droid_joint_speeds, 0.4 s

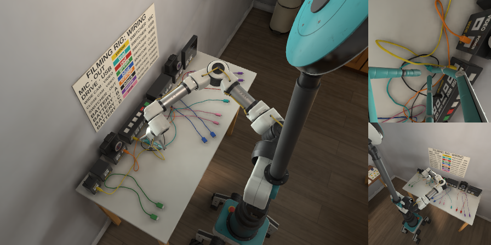R joints 110 26 -106 93 -101 76 -97, 643 -45 47, 36 -9 -93, 90 -22 37, 24, tips 0 -29 167, 11 6 200, -11 6 199. Torso joints 248. Base. Camera 146 500 1367, 25 -47 -85, -88 -47 0

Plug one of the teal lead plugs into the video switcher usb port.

[-0.10, -0.05, -0.05, -0.03, -0.10, -0.03, 0.19, 0.86, 0.000, 0.000, 0.000, 0.000, 0.000, 0.000, 0.000, 0.000, 0.000, 0.000, 0.000, 0.000, 0.000]
